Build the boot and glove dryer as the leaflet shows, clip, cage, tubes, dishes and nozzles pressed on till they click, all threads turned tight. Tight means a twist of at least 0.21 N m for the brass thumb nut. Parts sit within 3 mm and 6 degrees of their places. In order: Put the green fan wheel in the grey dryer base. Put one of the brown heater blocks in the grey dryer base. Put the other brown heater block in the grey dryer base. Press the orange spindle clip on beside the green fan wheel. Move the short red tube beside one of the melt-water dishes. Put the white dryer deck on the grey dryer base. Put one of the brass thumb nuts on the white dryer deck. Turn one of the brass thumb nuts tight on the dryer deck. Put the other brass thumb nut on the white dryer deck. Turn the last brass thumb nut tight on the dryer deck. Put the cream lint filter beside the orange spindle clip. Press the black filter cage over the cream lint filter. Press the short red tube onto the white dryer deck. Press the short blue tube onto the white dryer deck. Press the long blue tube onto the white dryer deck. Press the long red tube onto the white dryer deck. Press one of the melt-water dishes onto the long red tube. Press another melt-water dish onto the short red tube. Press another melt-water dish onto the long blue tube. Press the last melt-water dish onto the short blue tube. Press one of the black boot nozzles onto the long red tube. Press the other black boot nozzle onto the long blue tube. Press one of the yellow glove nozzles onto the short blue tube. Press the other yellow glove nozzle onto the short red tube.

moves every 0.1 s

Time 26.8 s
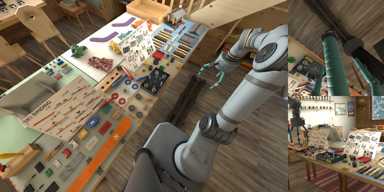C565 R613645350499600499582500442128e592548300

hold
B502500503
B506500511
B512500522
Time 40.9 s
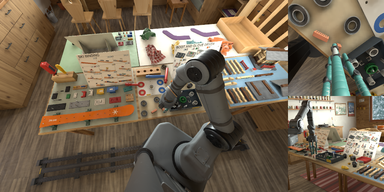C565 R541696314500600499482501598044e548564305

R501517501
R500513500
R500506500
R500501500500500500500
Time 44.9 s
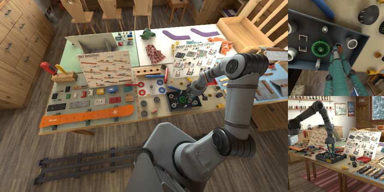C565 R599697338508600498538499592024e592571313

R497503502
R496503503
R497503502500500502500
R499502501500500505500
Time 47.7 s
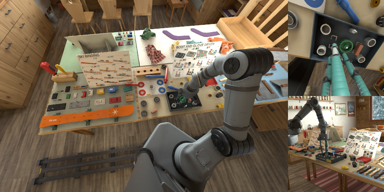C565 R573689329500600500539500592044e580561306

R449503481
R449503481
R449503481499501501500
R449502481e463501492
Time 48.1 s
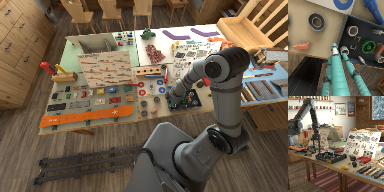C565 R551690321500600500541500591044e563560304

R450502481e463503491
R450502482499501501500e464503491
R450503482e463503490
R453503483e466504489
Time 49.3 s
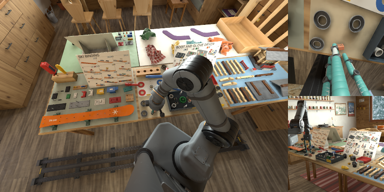C565 R521692309500600499543501590044e537562297

R507511502500508499500
R506516502500506500500
R503519502500503500500
R501517501
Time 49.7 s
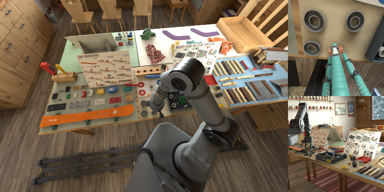C565 R523700310501600499550500587044e535568300

R500513500500501500466
R500507500
hold
hold
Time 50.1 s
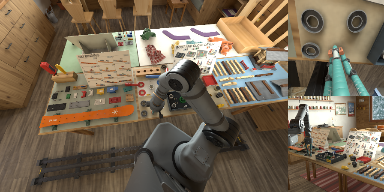C565 R523702310501600499551500586026e534571301

hold
hold
hold
hold
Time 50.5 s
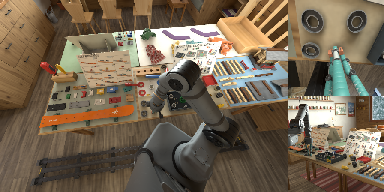C565 R523702310501600499551500586025e534571301

R500498500
R501487500
R503476501500498500500
R514471506500491499500
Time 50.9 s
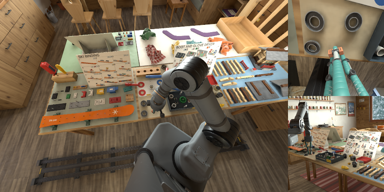C565 R524695310500600500548500588024e537566299

R526471512500483498500
R536479518499476498500
R542489521499472497500
R543494522499471497500
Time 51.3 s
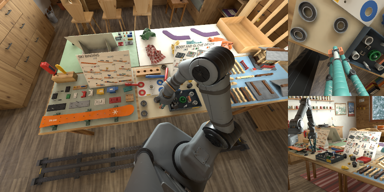C565 R540687318503600499512501599024e550558301

R543494522499470497500
R544494522499470497500
R545494522499470497500
R544494522498470497500
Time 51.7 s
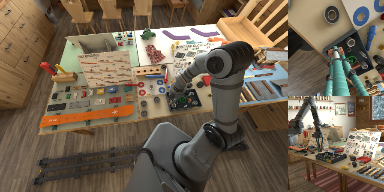C565 R559684328506600498467504594024e562557306

R542497521498471497500
R535510518499476498500
R526522514499483498500
R514526508500491498500
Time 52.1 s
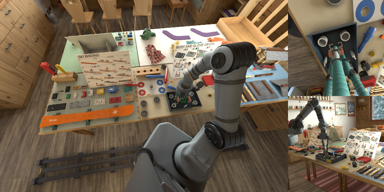C565 R572690335508600497439508579024e571561312

R504523503
R499513500501499500500
hold
hold
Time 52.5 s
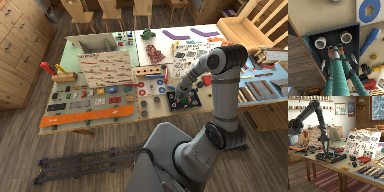C565 R573694335509600498438507578024e571565315

hold
R501505499
R502509498
R501508498
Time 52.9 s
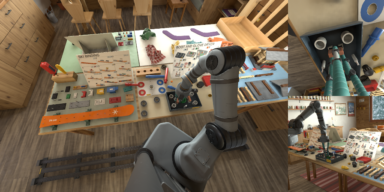C565 R573697334509600498438507578024e571567316

R499506500500500501500
R497503501
R495503503
R497503503500500502500
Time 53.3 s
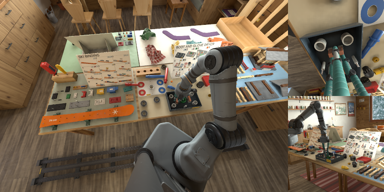C565 R572698335508600497438507578024e571568318

R500503502501500504500
R500503501502500505500e510501497
R501503501503500504500
R501504501
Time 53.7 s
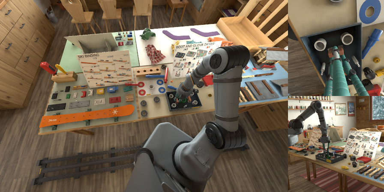C565 R572697335500600499438501578024e575567317

R501504501
R501504501500500500500
hold
hold
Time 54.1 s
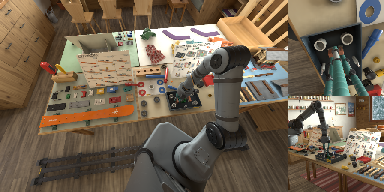C565 R573697335500600498438501579024e576567317

R501504500
hold
R501503500
R501502500
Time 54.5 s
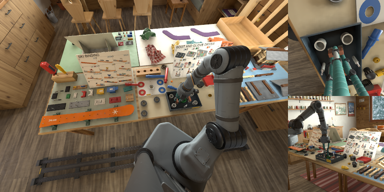C565 R573697335500600499438501579024e576567317

hold
R502502501
hold
R501502501
